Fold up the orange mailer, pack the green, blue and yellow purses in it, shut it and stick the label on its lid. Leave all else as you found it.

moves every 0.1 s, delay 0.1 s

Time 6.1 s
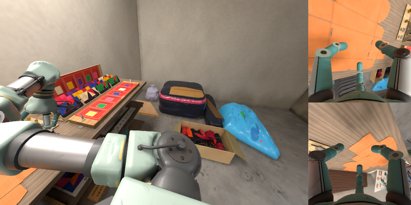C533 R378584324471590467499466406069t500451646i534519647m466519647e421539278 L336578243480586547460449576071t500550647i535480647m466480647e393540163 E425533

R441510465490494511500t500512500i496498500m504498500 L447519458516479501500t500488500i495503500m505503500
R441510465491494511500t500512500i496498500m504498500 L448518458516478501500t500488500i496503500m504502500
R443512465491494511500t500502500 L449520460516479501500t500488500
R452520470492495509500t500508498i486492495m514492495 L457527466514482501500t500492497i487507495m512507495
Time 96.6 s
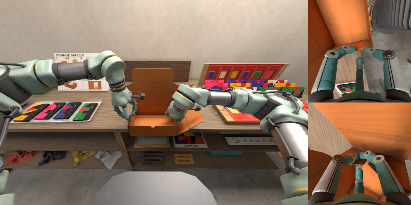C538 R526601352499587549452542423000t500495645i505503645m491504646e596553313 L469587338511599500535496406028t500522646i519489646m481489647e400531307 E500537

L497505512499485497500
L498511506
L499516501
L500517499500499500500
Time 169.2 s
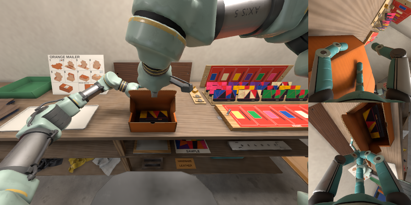C538 R499545331495573568416534457000t500493647i507504647m494505648e571497299 L494586373589546500523455586066t500541646i535479647m465480646e406569313 E500537

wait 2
R500501501 L499499496498499500500
R499504503i495498497 L497499493496498500500
R499506505
R498507505t500504497
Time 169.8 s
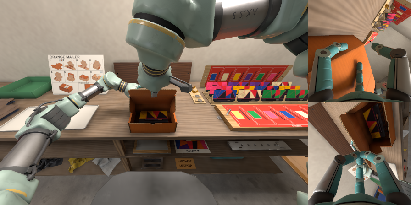C538 R498545332495573568416534457000t500493647i507504647m494505648e571497300 L494586372589546500522457588067t500541646i535479647m464479647e405569313 E500537

R499507503 Lm500499499
R500508501 L500498498m501499499
R501507500t500504498
R501508499
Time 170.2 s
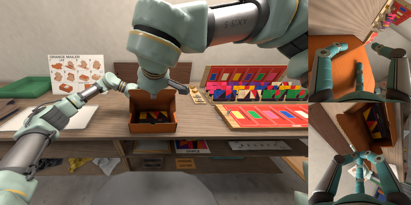C538 R498548333495573568416534457000t500493647i507504647m494504647e570499301 L493586372589546500522458588066t500541646i535479647m464480646e405569312 E500537

R501514497
R502520494t500510495i488494493m512494492 L501500500499499500500
R502528489t500522486i473485479m527485478 L501500500500500500500
R501533485t500532476i463479462m537479461 L501500499501501500500
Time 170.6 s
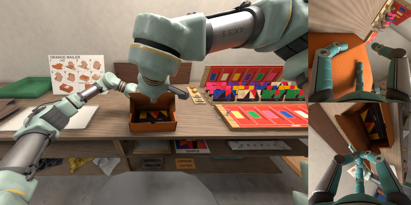C537 R498551332495573568416534457000t500494646i506504647m495504647e570500303 L493586372589546501521458588065t500541646i536480646m466480646e404569313 E500537

R500539483t500533474i462479459m538478459 L502500497503502500500m499498500
R500545485i463479460 L503500495505503500500
R499549492t500532475m537478460 L504500495507503500500i498496500m499500500
R499548500i462478460m537477460 L504500494508504500500
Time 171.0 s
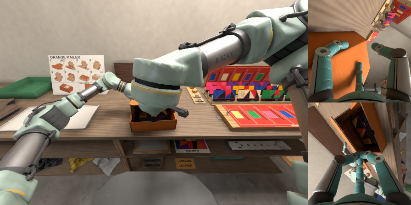C537 R498563326495573568416534458000t500495645i506503646m496504646e566503306 L493586372588547500524454586066t500541646i538484646m465480646e405569313 E500537

R499541511 L504500494508504500500m499499501
R500532520 L504500494506503500500i496495500m500497501
R501523527 Li496494500
R502517530t500533475e509518508 Li495494500m500495501
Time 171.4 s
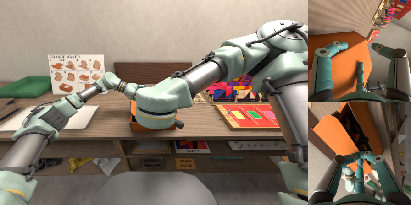C538 R498576329495574568416534457000t500495645i506503646m496504646e564511311 L494586371588547501527448581066t500541646i537481646m464483646e404569312 E500537

R502511531
R502508527 L503501496m500493501
R501504515 L503501496502501500500i495495501m501493501
R501501502t500531475 L503501495503502500500m501492501
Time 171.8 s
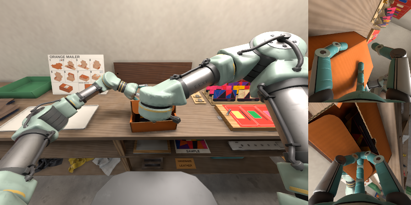C538 R498580338495574567416534457000t500496646i505504646m496505646e566516313 L494586371588547501527447580066t500541646i536479646m463483647e404569312 E500537

R501500496 Lm502492501
Lm502491500
R501499498 Lm503491500
Li496498499m504490500
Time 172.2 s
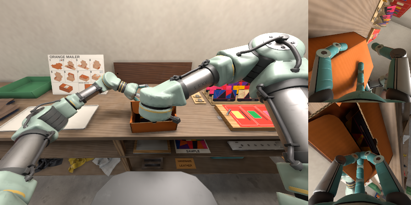C538 R498580338495574568416534457000t500496646i505504646m496505646e566517313 L494586370588547501528445579067t500541646i535478647m462483647e404569312 E500537

Lm504490500
Rt500527480i467480468m533479467 Li497499499m504489500
R503502498500497500500t500521485i473484476m527483476 L501502497503499500500m505489499
R506507496500494500500t500515490i480488484m520487484 L500502495507498501500m505488499
R507512494500492500500t500508495i487493492m513492492 L500503494511498501500i497500500m505488499
R506515492t500501498i496498497m504497497 L502503493513501501500i497500500m505488500
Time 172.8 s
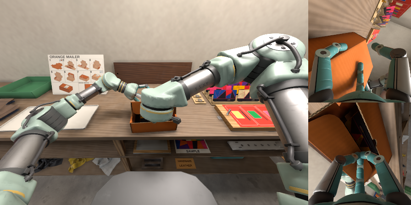C538 R498581337493574567417534455000t500496646i506504647m495505646e567517313 L494586370589546503527443578067t500541646i535478647m463481646e403570311 E500537

R504515491t500501499i497498498m504498498 L503503492514505501500m505488500
R502513491m504498498 L503504492516508502500i497501500m506489500
R501509492t500501499 L504504492517509502500m505489500
R501505492 L504505491518510502500m505488500
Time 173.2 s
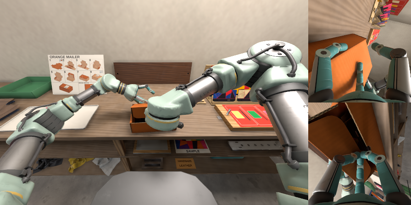C538 R499586335490574567420534451000t500494646i507505647m494506647e569521315 L494586369588546507530433568066t500541646i535478647m464481646e400571309 E500537

R501501491t500513491i482490486m519489486 L504506492517509502500i498501500
R502499489t500524482i469482471m531482470 L504506492516509502500
R502494485t500527479i466481465m534480464 L503506493514508502500i499501499m503486499
R502487481t500520485i473484475m527483474 L503506494513507502500
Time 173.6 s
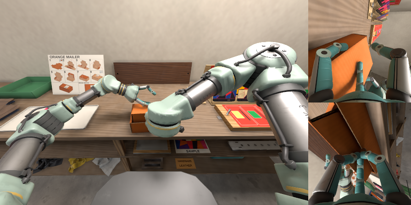C538 R500588332490574567420534451000t500496644i506504645m496505646e567521315 L495586367588546507537423552063t500541646i534479647m467482646e400572309 E500537

R501474483t500514490i479488483m520487483 L503506495512506501500i499500500m501486500
R500460492t500492502i504502502m496501502 L503506495512506501500i500499500m499489500
R509454502t500494502i503501502 L502505495510505501500
R526456509t500494502e543481479 Lm498490500
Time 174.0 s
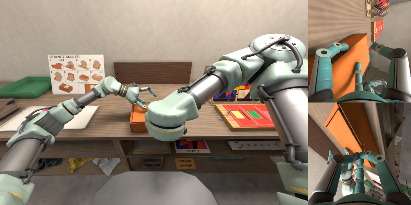C538 R500581327490574567420534451000t500494644i507504645m495505646e567516313 L496588366588546507541417538064t500541646i534480646m468476646e400573308 E500537

R533467510 L497495500502501501500i501499500e499493501
R526481506t500499500i499500500m500499500 L490479506498499501500m497490501
Ri498499500m501499500 L476466509495498500500m496491501
Rt500502498i494497496m506496496 L461459510493497499500m496499501
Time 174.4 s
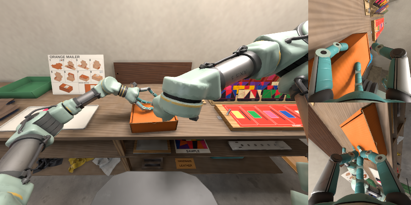C538 R508570330490574567420534451005t500488646i509505647m492506647e580510307 L495587366588547507542416534067t500541646i535479646m467472646e399572309 E500537

Rt500515491i479488483m521487483 L459466506494497499500m499508500
Rt500525482i468482468m532481467 L472478502m499510500
Rt500525482i469483468m532483467 L488489500498499500500
Rt500518488i475487478m525486477
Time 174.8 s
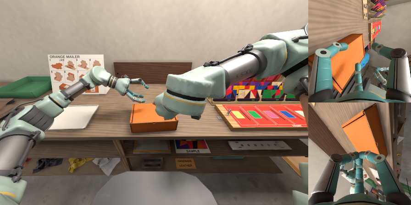C538 R509569330490574567420534451000t500492643i506502644m495502644e581510306 L484576368588546507540418541068t500541646i535479646m464475647e395565307 E500537

Rt500511493i482491486m518490485 Lm501502499
Rt500505496i490494492m510494491 Lm501501499
Rt500499500i498499498m502498498 Lm501501500
Rt500495502i503502501m497501501
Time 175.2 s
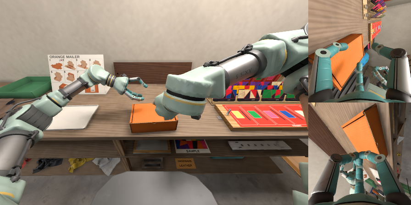C538 R509569330490574567420534451000t500492643i506502644m495502644e581510306 L483575369588547506540418542066t500541646i535479646m465479646e394564307 E500537

L501499498
hold
Rt500511494i486492490m514492490
Rt500524485i472484475m528484475
Rt500528479i467482466m533482465
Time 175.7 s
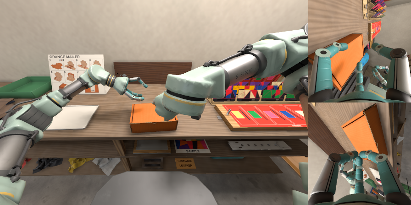C538 R509569330490574567420534451000t500489644i507502644m494502644e581510306 L483575369588547506540418542066t500541646i535479646m465479647e395564307 E500537

Rt500521486i474486476m527485475
Rt500515490i480489484m520489483
Rt500508495i487493491m513493490
Rt500502498i495497496m505497496
Rt500496501i503502501m497501501
Rt500496501i504502502m496502502
Rt500497501i503502502
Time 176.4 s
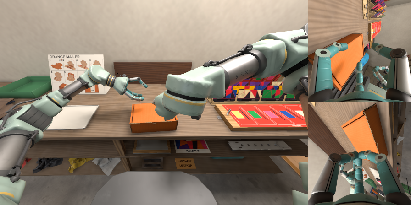C538 R509569330490574567420534451000t500489643i507501643m494501643e581510306 L483575369588547506540418542066t500541646i535479646m465479647e395564307 E500537

Rt500507497i491496495m509495495
Rt500520489i475487481m525486480
Rt500529480i466482466m534481465
Rt500523484i472485473m528484472
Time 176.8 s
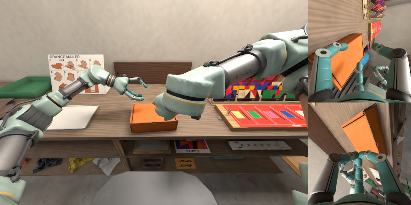C538 R509569330490574567420534451000t500491643i506501642m495501643e581510306 L483575369588547506540418542066t500541646i535479646m465479647e395564307 E500537

Rt500517489i478488482m522488481
Rt500510493i485492489m515491488
Rt500504497i493496495m508495494
Rt500498500i501500500m499500500
Rt500496502i504502502m496502502
Ri503502502
Rt500499500i500501500m499500500
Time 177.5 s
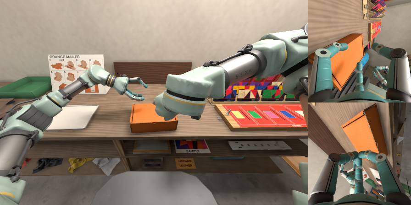C538 R509569330490574567420534451002t500488644i508501643m493501643e581510306 L483575369588547506540418542066t500541646i535479646m465479647e395564307 E500537

Rt500514492i483491488m517491487
Rt500526483i470484473m530483472
Rt500527481i469483469m531483468
Rt500520487i476487478m525486478
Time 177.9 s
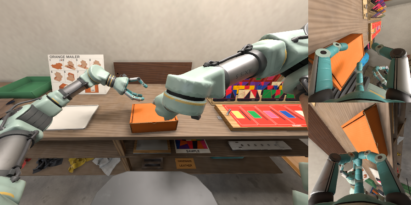C538 R509569330490574567420534451000t500491642i506500642m495500642e581510306 L483575369588547506540418542066t500541646i535479646m465479647e395564307 E500537

Rt500513492i483490486m518490486
Rt500507496i490494493m511495493
Rt500501499i497498498m504499498
Rt500495502i504502503m497503503
Ri504502502m497502502
hold
Rt500510495i488494492m512493492
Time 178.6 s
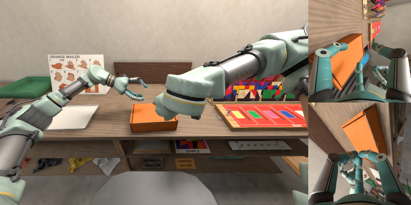C538 R509569330490574567420534451005t500486644i509502644m492502644e581510306 L483575369588547506540418542066t500541646i535479646m465479647e395564307 E500537

Rt500523486i473486477m527485477
Rt500529480i467483467m532482466
Rt500522485i474486475m526486474
Rt500515490i480490484m519489483
Rt500509494i487493491m512493490
Rt500503498i495497497m505497496
Rt500497501i503502501m497501501
Rt500496501i504502502m496502502
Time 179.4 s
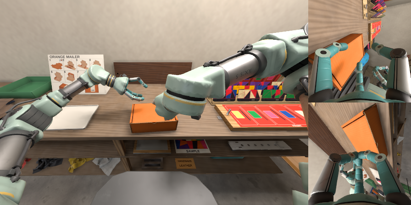C538 R509569330490574567420534451000t500490643i506500642m495501642e581510306 L483575369588547506540418542066t500541646i535479646m465479647e395564307 E500537

Rt500497501
Rt500503499i496499499m504498499
Rt500517491i479490485m520489485
Rt500527482i468483470m532482469
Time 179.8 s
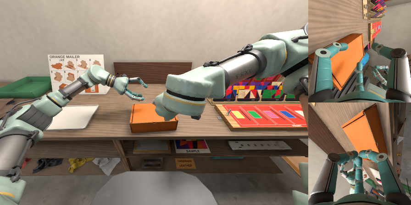C538 R509569330490574567420534451004t500487644i509501643m492502644e581510306 L483575369588547506540418542066t500541646i535479646m465479647e395564307 E500537

Rt500525483i470484471
Rt500518488i476488480m523487479
Rt500512492i483491487m516490487
Rt500506496i490495493m509494493
Rt500500499i498499499m501498499
Rt500496502i504503503m496502503
R505499498500498499500i504502502m496502502 L499498495499498499500t500495500i496503500m504503500
R523499495496492494500t500495501i506503502m494503502 L493494479492490496500t500488500i490506500m510506500
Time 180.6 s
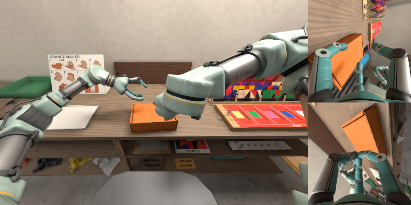C538 R509569330490574567420534451001t500488643i508500643m494501643e581510306 L483575369588547506540418542066t500541646i535479646m465479647e395564307 E500537

R543499491492484489500t500494501i508506502m491506502 L486489460485482492500m510506500
R558499488489479485500t500493501i509507502m490507502 L481484445479476489500t500488500i490506500m511506500
R563499486488476484500t500496502i506506502 L480482439476474488500t500488500i490506500m511506500
R563500486487476484500i503503501m497503501 L480482438475473487500t500497499i496503499m505503498
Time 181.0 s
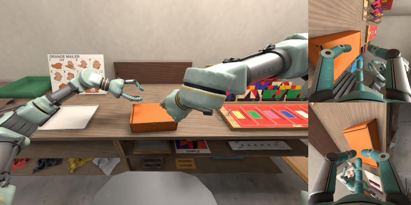C538 R519570328489579561431538439018t500482645i515506646m485506646e594512301 L480573359589542515527422557043t500529646i526485646m475485647e384566298 E500537

R563501487487476483500t500500501i500501501 L480484439475473487500t500485494i481511491m519511490
R562500488487476483500t500501500m501500500e549510458 L480484440476474487500t500499500i498501500m501501500
R561500488488476483500i499500500e542508459 L482485444477476488500t500488496i486508494m514508494
R560500488488476483500t500501500i499500500m501500500e536506460 L488488459483483491500t500504502i504497503m495497503
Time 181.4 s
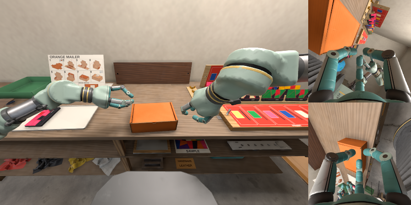C538 R539570324491588546457538418024t500480647i518509647m482509647e614516288 L472567341588536532496439579013t500516643i512493642m489493642e368563279 E500537

R558500488488477484500t500501500i499500500m501500500 Lt500490496i488507494m512507494
R542500491491483488500i499500500m501500500 Lt500506504i507496505m492495505
R523500496i499500500m501500500 Lt500505503m493496504
Rt500501500i498500500m501500500 Li509495505
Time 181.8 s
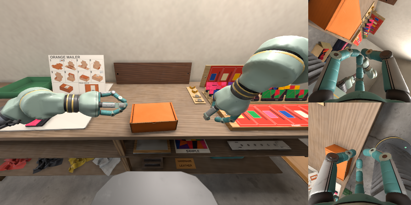C537 R558571321497595532486531406022t500481646i517509647m483509647e625519276 L469565332585534540479452585005t500513643i508495642m492495642e362560270 E500537

R501499499i499500500
hold
hold
hold
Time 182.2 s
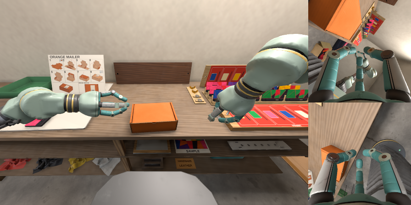C538 R560571320498595530489530405020t500482646i516509647m484509647e626519275 L469565331585534540479453586023t500520647i517490647m483490646e362560270 E500537

hold
hold
hold
B500501500
L500498499 B500505500
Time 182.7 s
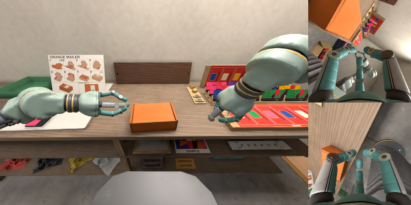C537 R560571320498595531489530405020t500482646i516509647m484509647e626519275 L469565331585534540479453586024t500520647i517490647m483490646e362560270 E500537

B500512500
B501519500
B501526501
B501532501
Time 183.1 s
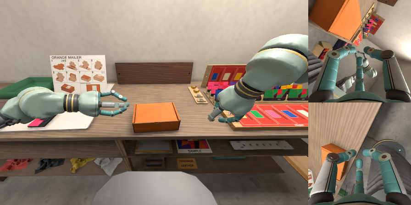C537 R560571320498595531489530405020t500482646i516509647m484509647e626519275 L469565331585535540479453586024t500520647i517490647m483490646e362560270 E500537

B501538501
B501543501
B501548501
B502553501
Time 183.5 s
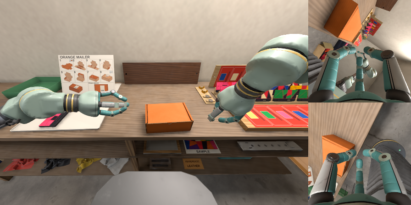C537 R560571320498595531489530405020t500482646i516509647m484509647e628519275 L469565331585535540479453586024t500520647i517490647m483490646e364560270 E500537

B502558502
B502563502
B502567502
B502570501
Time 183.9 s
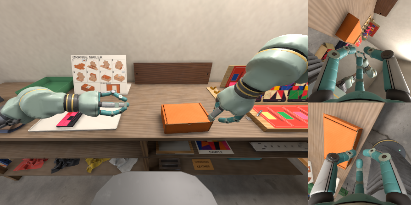C538 R560571320498595531489530405020t500482646i516509647m484509647e629519275 L469565331585535540479453586024t500520647i517490647m483490646e365560269 E500537

L499499499 B502572502
B502574502
B503576502
B503578502
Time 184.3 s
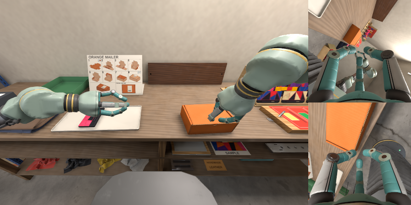C537 R560571320498595531489530405020t500482646i516509647m484509647e629519275 L469565332585535540479453586024t500520647i517490647m483490646e366560270 E500537

B503578502
B502578502
B502577502
B502576502
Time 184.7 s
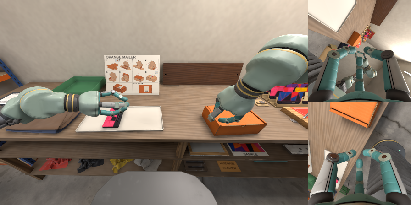C538 R560571320498595531489530405020t500482646i516509647m484509647e630519274 L469565332585534540479453586024t500520647i517490647m483490646e366560270 E500537

B502574502
B502572502
B502570502
B502567502
